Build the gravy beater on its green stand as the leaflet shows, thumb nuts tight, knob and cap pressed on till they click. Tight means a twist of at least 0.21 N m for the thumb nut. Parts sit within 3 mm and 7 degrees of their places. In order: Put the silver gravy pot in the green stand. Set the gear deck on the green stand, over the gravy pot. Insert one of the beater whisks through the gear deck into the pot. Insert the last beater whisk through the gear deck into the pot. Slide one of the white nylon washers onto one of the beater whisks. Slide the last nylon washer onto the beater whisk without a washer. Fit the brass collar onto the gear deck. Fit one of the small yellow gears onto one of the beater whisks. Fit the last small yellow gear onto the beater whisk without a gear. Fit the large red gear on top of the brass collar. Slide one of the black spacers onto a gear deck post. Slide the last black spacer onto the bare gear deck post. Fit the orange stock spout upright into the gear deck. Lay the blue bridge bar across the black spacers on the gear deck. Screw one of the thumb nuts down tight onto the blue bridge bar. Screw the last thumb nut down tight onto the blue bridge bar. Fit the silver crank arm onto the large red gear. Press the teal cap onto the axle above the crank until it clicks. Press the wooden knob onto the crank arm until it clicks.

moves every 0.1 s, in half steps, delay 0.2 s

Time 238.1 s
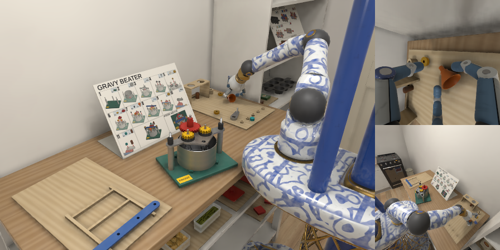C529 R560649619479574563523567429061t500461641i533520641m467519641e625562532

R500516500
R500510500
hold
hold
Rt500502498i498500497m502499497
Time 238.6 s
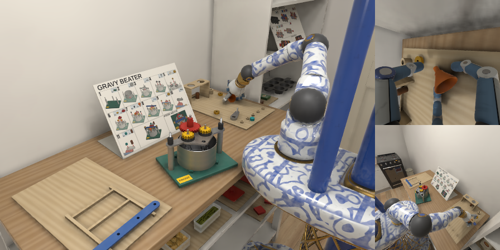C529 R560654619478574563523567429061t500461641i533519641m467519641e626566533

Rt500505493i496498494m504498494
Ri496498494m504498494
Ri496498495m504498495
Rt500501499i496498497m504498497
Ri496498498m504498498
Rt500502498i496498499
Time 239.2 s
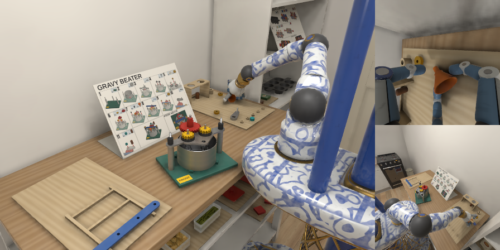C529 R560654619478574563523567429049t500466634i528516633m472516634e626566533

Rt500503498i496497500m505497500
Rt500504499i501500500m500501500
Rt500504500m499501500
hold
Rt500504500
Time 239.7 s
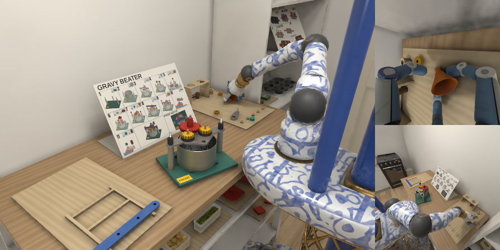C529 R560654619478574563523567429041t500470632i525514632m476514633e626566533

Rt500505500
hold
Rt500503500
Rt500502500
Rt500502500
Rt500502500
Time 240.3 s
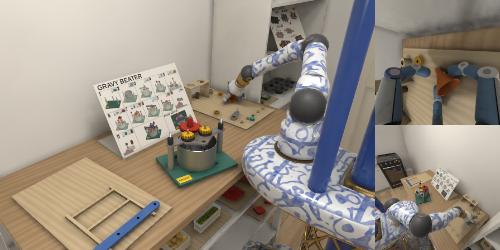C529 R560654619478574563523567429039t500477633i526515632m474515633e626566533

Rt500502500
hold
Rt500502500
hold
hold
Rt500501500
Rt500501500
Rt500501500
Rt500502500
hold
hold
Rt500501500
Rt500501500
Rt500502500
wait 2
Rt500501500
Rt500502500
hold
Rt500502500
hold
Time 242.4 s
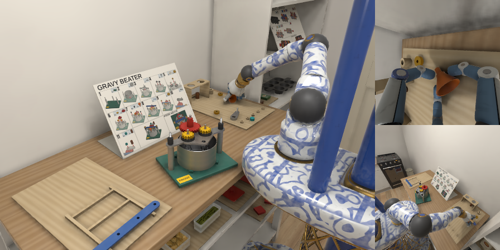C529 R560654619478574563523567429033t500487632i526515632m474515633e626566533

Rt500502500
hold
Rt500502500
Rt500502500
Rt500502500
Rt500503500
Rt500503500
Rt500504500
Rt500500499i498499499m502499499
Rt500501498i494497498m506496498
Rt500501498m506496498
hold
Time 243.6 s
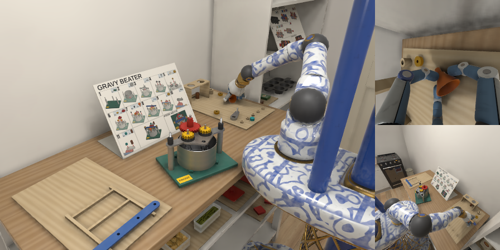C529 R560654619478574563523567429026t500494632i525514632m475514632e626566533

R500500500t500502500
R500502500i498499499m502499499
Rt500502500
R500502500i498499500m502499500
R500502500t500502500i498499500m502499500
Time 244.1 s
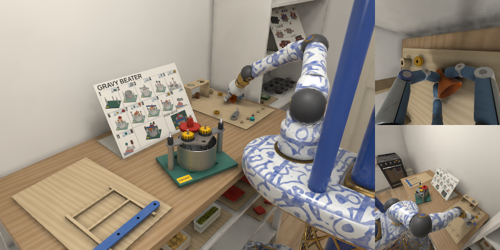C529 R560655619478574563523567429017t500496631i520512630m480511631e626566534

R500502500i498499500
R500504500i497499500m502499500
Rt500502499m503499499
R500506500
hold
Rt500502500
R500508500
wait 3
R500502500488500495500
R500496500477500492500
R497490499475500491500
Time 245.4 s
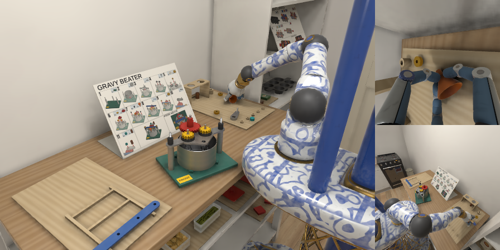C529 R560655619478574563523567429013t500497631i518510631m482509631e626567534

R498486496475500491500t500502500i498499498
R497484495475500491500t500501500i498499499m502499500
R495486494475500491500
R495486491475500491500t500496502i499499503m501499503
R497486490475500491500i499499503m502499502
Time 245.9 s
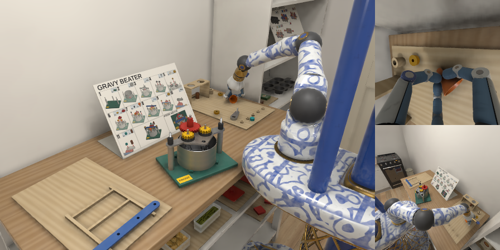C529 R560653618485588545528547416009t500500630i516509630m484509630e619565535

R496486488473500492500i498499502m503499502
R495486487473500492500i496498500m504498500
R495490487477500492500i495498500m504498500
R498494492i496498500m504497500
Ri496497500m504497500
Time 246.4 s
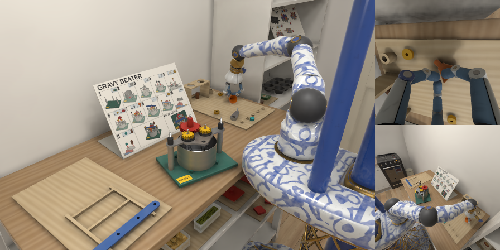C529 R559649614492597521531523408007t500496632i514508633m487508633e612569538

Ri496497500m504497500
Ri495497500m505497500
Ri495497499m506497499
Ri496498498m503498498
R500488500t500500499i498499499m501499498
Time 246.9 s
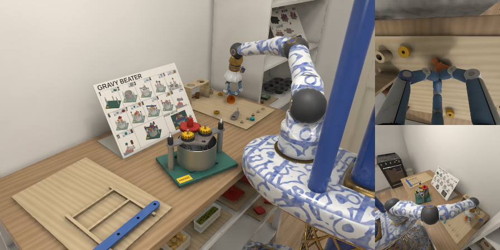C529 R559649613494599516531517407001t500495633i509505634m491505634e610570539

R499468498500502500500t500495499i502502499m497502498
R501464497503522505500t500489501i507504499m493504499
R503478496504556512500t500488501i508505499m492505499
R503490496505578518500t500492500m494504500
R503496496507588521500
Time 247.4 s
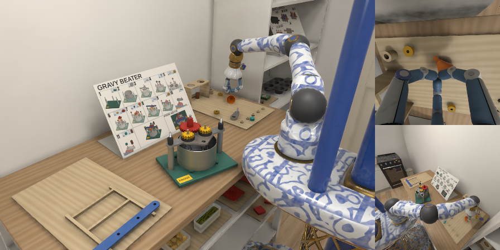C529 R559643613494598518524519405007t500489633i510506633m489506633e610567538

R503496494508590523500t500499499
R502496495507590526500e497458481
R502498495506590529500
R502498495505588531500e502472483
R503496494506588533500e508478485
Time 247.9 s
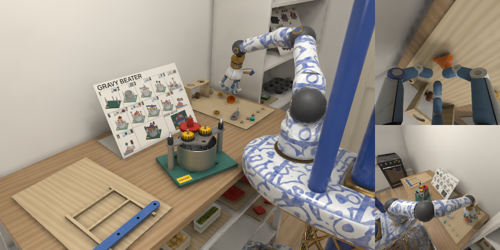C529 R560642612493595530443521420022t500481633i516509633m484510633e612557533

R504498495505588536500e511484487
R502500495507588539500e511486490
R502498495505586540500e511488490
R503498494504584543500e513492491
R503500494505584545500e514494493
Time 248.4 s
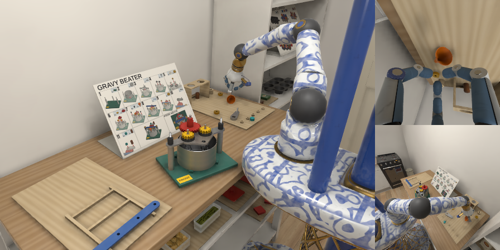C529 R561642611493591542400496493022t500481633i516510633m484510633e613551530

R502502495506582546500e512494493
R502502495506580549500
R502502495506578551500e513500495
R502504495506574549500
R503508496504560543500
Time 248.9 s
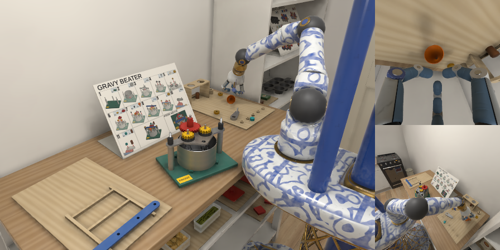C529 R561641610492585553435455562022t500481633i516510633m484510633e616548527

R501510497502538529500
R502510499502522517500
R502506499502510508500
R500502500499504503500
hold
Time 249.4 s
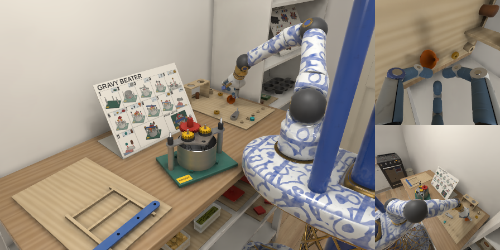C529 R562643609492580560488440579022t500481633i516510633m484510633e619550527

hold
hold
R496516505503504501500
R490532512504510500500
R491534516504510500500
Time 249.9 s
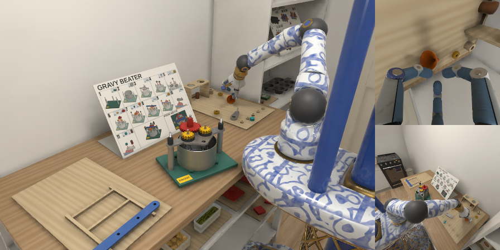C529 R562644609492580560490440579022t500481633i516510633m484510633e619550528

R495528516
R499520514502502499500
R499516512e504524512
R499510507e512524510
Re512516505
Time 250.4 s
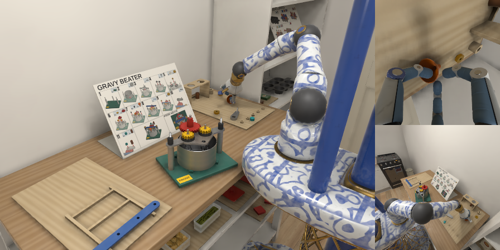C529 R560651614496578562494438578022t500481633i516510633m484510633e615558533

R500500500
R500500500
hold
hold
Rt500503500i497498500m503498500
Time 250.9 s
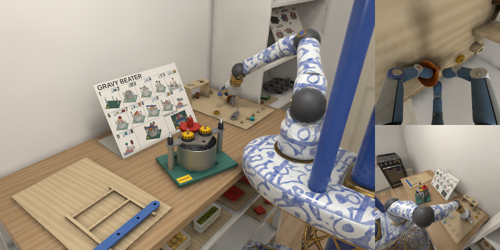C529 R560653615496578562494437578022t500481633i516510633m484510633e617561534

Rt500506500i495497500m505497500
hold
Rt500505500i495497500m505497500
Rt500504500i495497500m505497500
Rt500504500i495497500m505497500
Rt500505500i495497500m505497500
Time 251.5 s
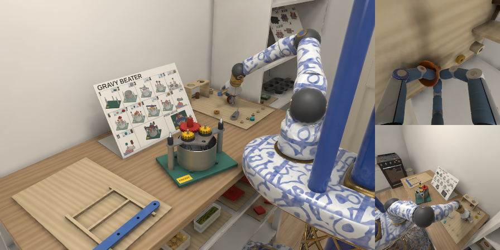C529 R560653615496578562494437578008t500488633i511506633m489506633e617561534

Rt500501499i499499499m501499499
Rt500503497i495497495m505497495
Rt500505495i492495492m508495492
Rt500507495i491495492m509494492
Ri492495493m508494493
Rt500506496i492494494
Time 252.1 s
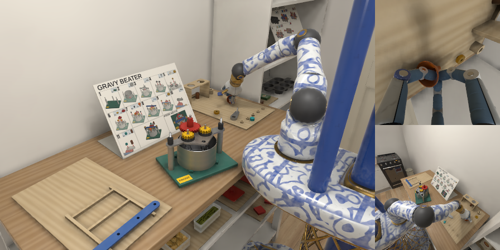C529 R560653615496578563494437578002t500491632i507505632m493505632e617561534

hold
hold
Re495494498
Re482484496
Re474476493
R498490501
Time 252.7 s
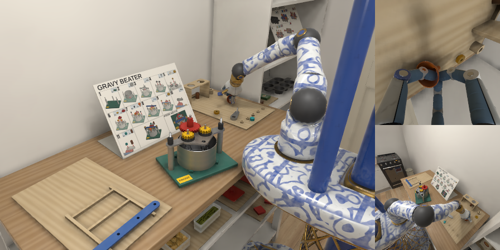C529 R560653615496578563494437578002t500491632i507505632m493505632e617561534

R498468501e507484492
R498452483500494496500e522482486
R488448452499480485500e518464475
R480454427499466473500e497444465
R473460410500456466500
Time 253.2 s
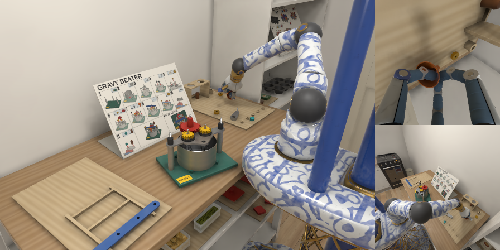C529 R560645612496578562490438577002t500491632i507505632m493505632e616555531

R470466400499454464500
R470468396498452462500
R470468396497452461500
R472470395498452462500e468440444
R472470395497452463500i493493493m507493494e468444440
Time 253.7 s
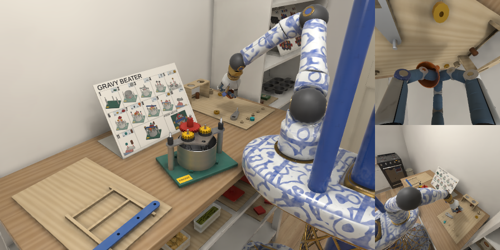C529 R552635586495579561440449562002t500491632i507505632m493505632e614539520

R470470396497452463500e471450441
R471472398497450465500e473454440
R470472396499450464500e474458437
R470472396498450462500e475464436
R470470396497450463500e477466431
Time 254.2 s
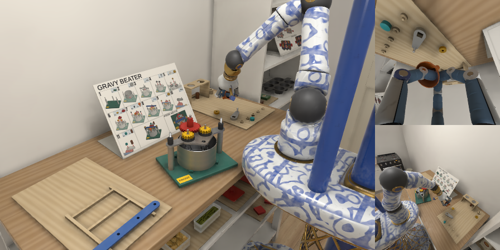C529 R544627557495581558406476525002t500490632i507505632m493505632e606523503

R470470396497450465500e479468425
R471472393497448465500e489478440
R471474393497448465500e501490472
R471474398497450465500e504500500
R471474398497448465500e496504509
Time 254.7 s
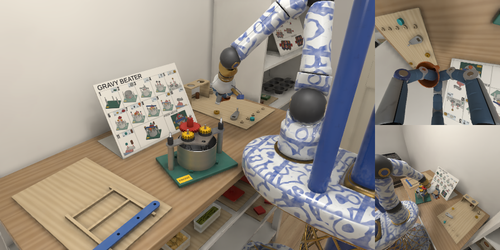C529 R536619528496583556403510478002t500490632i507505632m493505632e600515484

R469476394498448467500e485502506
R471478393497448468500e475498495
R471480393496448466500e467494484
R469482394498446467500e461492469
R470484391498446467500e460490451
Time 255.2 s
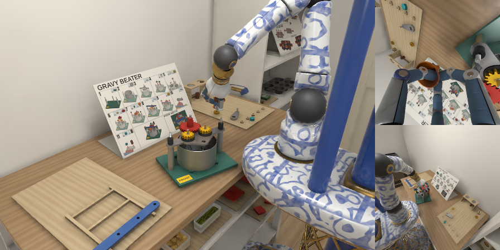C529 R528612499496585553433537436002t500490632i507504632m493505632e597514483

R471488393497446468500e465488421
R471494393497446468500e485488352
R471508398498448471500e499502306
R474530408499454476500e490522331
R479544439496468484500e482526397
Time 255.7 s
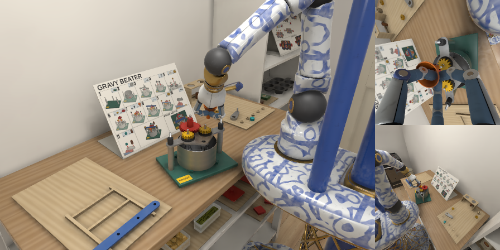C529 R520610470497586550486550414002t500490632i507504632m493504632e589511460

R489544474495484491500m506493494
R497530495
R502516499
R500506500
Rt500507495i494493494
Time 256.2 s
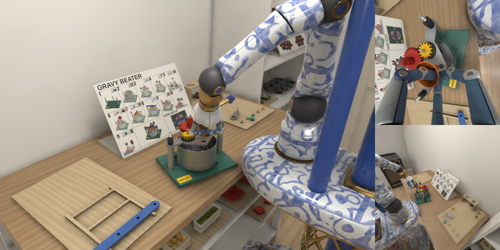C529 R516619459497587549508549413002t500490632i507504632m493504632e585517432

hold
hold
R500500500
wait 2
R500504500498500501500
R500510500496500500500m505493495
R500512500493500499500
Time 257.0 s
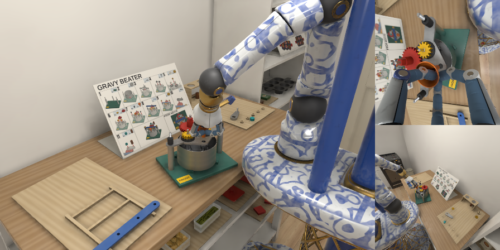C529 R516620459496587548508548413002t500490632i507504632m493504632e584517432

R500512500493500499500
R503510501
R503508501
R500506500
R500506500
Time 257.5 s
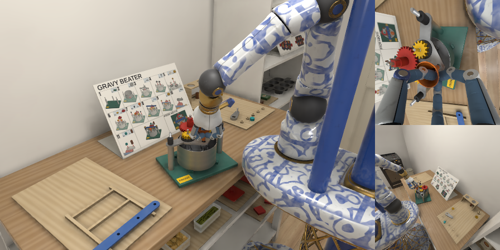C529 R517623459497590544508544411002t500490632i507504632m493504632e583517432

R500506500
R500504500
R500504500
R500504500
hold
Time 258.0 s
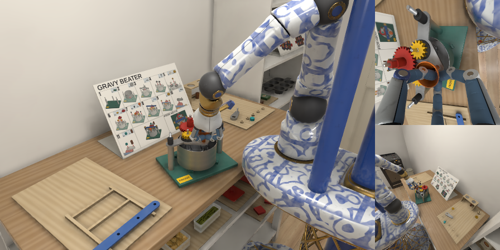C529 R517625459497590544508544411002t500490632i507504632m493504632e582517431

hold
hold
R500508500
R500516500
R500516500e490502498
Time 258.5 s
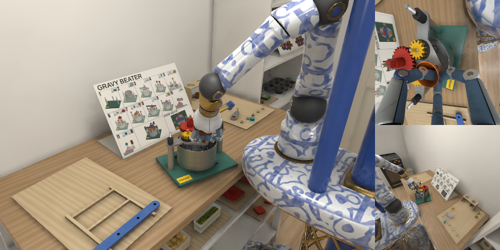C529 R517626459497590544508544411002t500490632i507504632m493504632e582517431

R500510500e492498506
R501506502
hold
Ri495493494m504493495
R500500500
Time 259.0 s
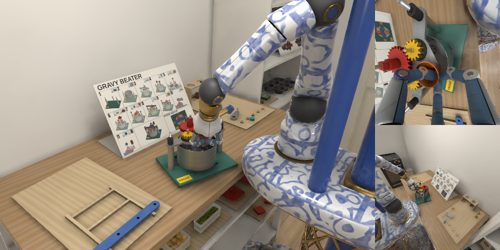C529 R517629459497590544508544411002t500490632i507504632m493504632e580518430

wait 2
Rt500504498i497496498m502496498
Rt500501500i499500500m501500500
Rt500499500i501501500m499501500
Rt500498500i502501500m498501500
Rt500497500i503501500m498501500
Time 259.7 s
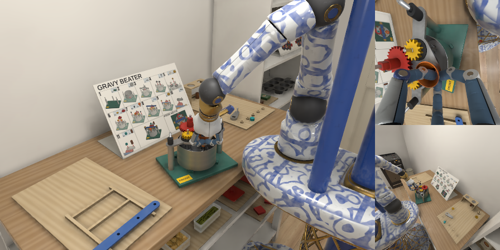C529 R517629459497590544508544411002t500490633i507504633m493504633e580518430

Rt500497500i503501500m497501500
Rt500494500i506503500m494503500
Rt500496500i505503500m494503500
hold
hold
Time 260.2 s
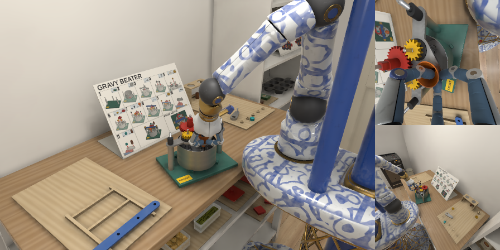C529 R517629459497590544508544411013t500484633i512507633m488507632e580518430

hold
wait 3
R501492497
R500480491
R501474488
R501476488
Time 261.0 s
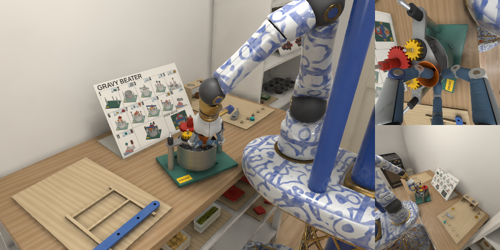C529 R517628459497590544508544411018t500483633i515508633m485509633e580518430

R503482492
hold
R500498500
hold
hold
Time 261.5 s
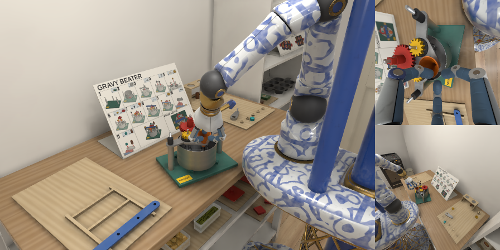C529 R517623456496590544508544411018t500483633i515508633m485509633e583516434

R487498484496502502500t500495500i505503500m496503500
R471500466494502501500t500489500i510506500m491505500
R453508450489504501500t500486501i512507501m488507501
R441518436485506501500
R436526430483506502500t500495500i505503500e450536452
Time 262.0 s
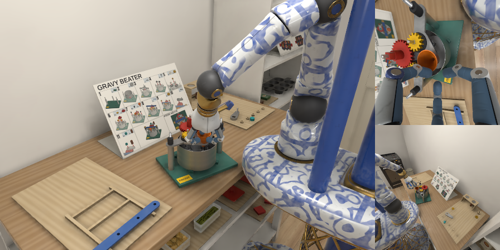C529 R514623453497591542507542410028t500477633i519511633m481511633e581517431

R434530426483506502500e447540456
R434530426483506502500e446540465
R432530427481506503500e445540473
R434530426480506501500e445542477
R435530428482506500500
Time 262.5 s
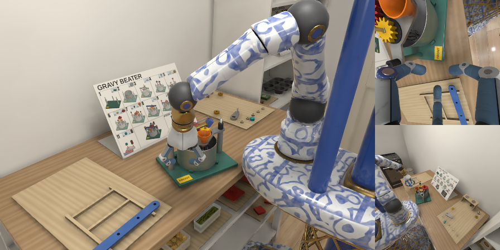C529 R496630433498595530501530405048t500467633i528516633m472516634e567527419

R435532428483508502500
R434532426481508503500
R435532428480506501500
R435534428482506500500e445564490
R437536432483506502500
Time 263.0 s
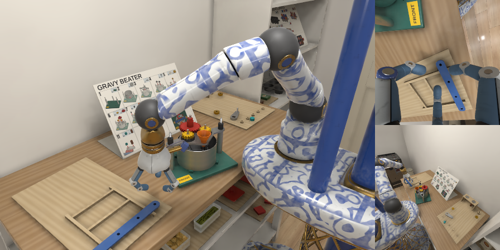C529 R478639412500599515494515401049t500467633i528516633m472516634e551541413

R444534437485506501500
R459528456488504502500
R475522475492502502500
R490512489
R495506496496500502500
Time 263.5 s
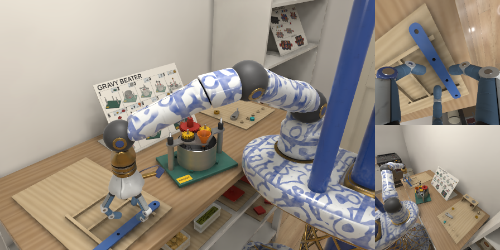C529 R462649395501600502488502401049t500467633i528516633m472516634e537559412

hold
R500498500
hold
hold
hold
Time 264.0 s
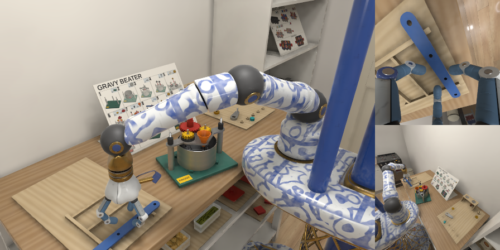C529 R461650393500600500488500401049t500467633i528516633m472516634e536561413

R496518502500502500500
R494534505500504500500
R496538505
R498534501
R500518500
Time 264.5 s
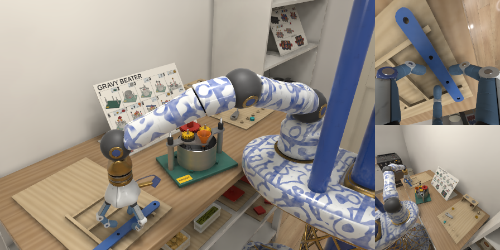C529 R460655394500600500486500401049t500467633i528516633m472516634e535563413

hold
hold
hold
R500500500t500503500i498499500m502499499
Rt500505500i496498500m504498499
hold
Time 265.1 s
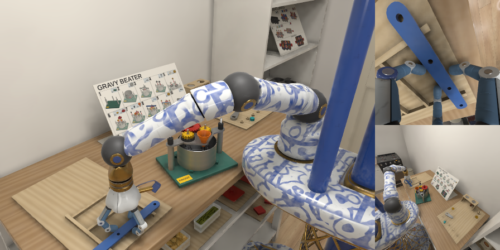C529 R460659394500600500486500401049t500467633i528516633m472516634e534565412

Ri495497500m505497500
Rt500505500i495497500m505497500
Rt500507500i500500499m502499500
Rt500505499m500501499
Rt500504499
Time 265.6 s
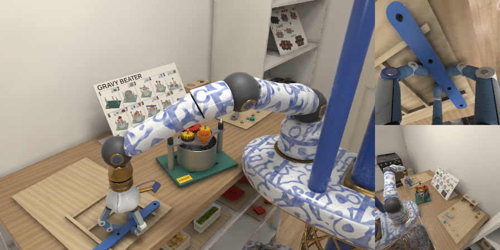C529 R460659394500600500486500401038t500473633i524514634m477513633e534565412

Rt500499499i496497499m503499499
Rt500501498i493495497m506496498
hold
Ri494497497m504499498
Ri495497498m503501499
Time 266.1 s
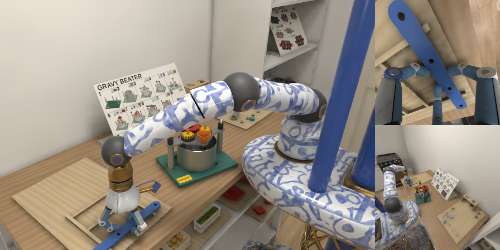C529 R460659394500600500486500401035t500476633i524514633m479512632e534565412

hold
hold
R500478500
R500454500
R502432499e513474500
